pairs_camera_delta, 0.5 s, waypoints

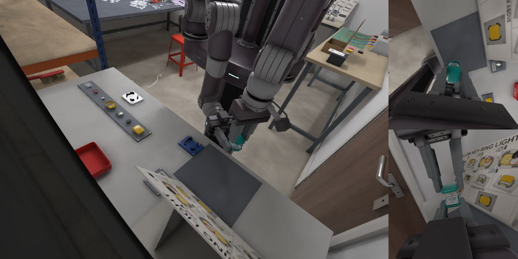R 120 51 584, 31 72 -62, -94 13 -31, 32. L 129 19 541, -14 68 72, -94 13 -31, 32. Base. Camera 1414, 14 -68 -72

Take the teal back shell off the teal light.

R: position x=+0 y=+0 z=+0 rotation rx=-0.1 ry=+0.0 rz=-0.1 grip=-32 | L: position x=+16 y=+41 z=-24 rotation rx=+0.0 ry=+0.0 rz=+0.0 grip=-32 | base forward=+0 left=+0 turn_left=+0.0
